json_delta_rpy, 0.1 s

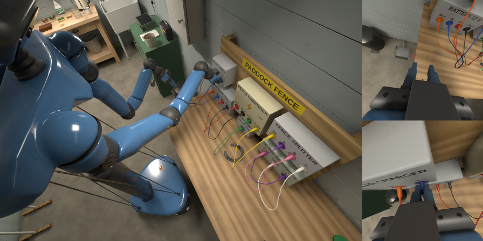R 719 155 266, 58 14 -80, 0 -98 -17, 11. L 475 328 225, 48 -13 -87, 0 -99 14, 30. Base. Camera 281 -507 1024, 12 55 -83, 90 -41 -15

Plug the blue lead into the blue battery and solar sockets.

{"right": {"position": {"x": 3.8, "y": -1.0, "z": -0.1}, "rotation": {"roll": 0.0, "pitch": -0.2, "yaw": -0.2}, "grip": 0.00}, "base": {"forward": -0.4, "left": 0.0, "turn_left": 0.0}}
